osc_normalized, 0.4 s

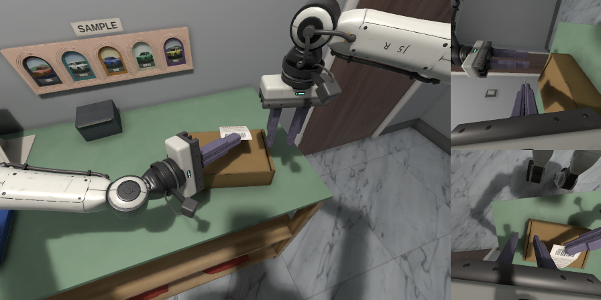R 483 -150 912, -1 0 -100, -4 100 0, 40. L 481 -36 921, 65 -74 -16, -26 -1 -97, 0. Base. Head -2 50. Camera 147 -3 1282, 64 -2 -77, -4 -100 0

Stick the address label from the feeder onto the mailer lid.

[0.000, 0.000, 0.000, 0.000, 0.000, 0.000, 0.37, -0.027, 0.011, -0.091, 0.001, 0.000, -0.005, 1.00, 0.000, 0.000, 0.000, 0.000, 0.000]
